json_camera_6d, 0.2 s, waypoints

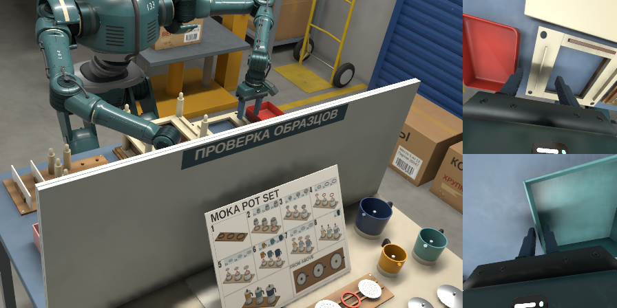R -198 130 1547, -14 80 58, -80 25 -54, 18. L 61 -146 1953, -15 80 58, -80 25 -55, 64. Base. Camera 1067, 14 -80 -58
{"right": {"position": [-0.198, 0.130, 1.547], "rotation": [0.580, 0.540, -0.610, -0.802, 0.250, -0.542], "gripper": 0.018}, "left": {"position": [0.061, -0.146, 1.953], "rotation": [0.586, 0.542, -0.603, -0.797, 0.251, -0.550], "gripper": 0.064}, "base": [0.000, 0.000, 0.000]}

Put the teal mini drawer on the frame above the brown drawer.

{"right": {"position": [-0.198, 0.132, 1.549], "rotation": [0.582, 0.538, -0.610, -0.801, 0.250, -0.543], "gripper": 0.018}, "left": {"position": [0.060, -0.146, 1.953], "rotation": [0.586, 0.542, -0.603, -0.797, 0.251, -0.550], "gripper": 0.064}, "base": [0.000, 0.000, 0.000]}
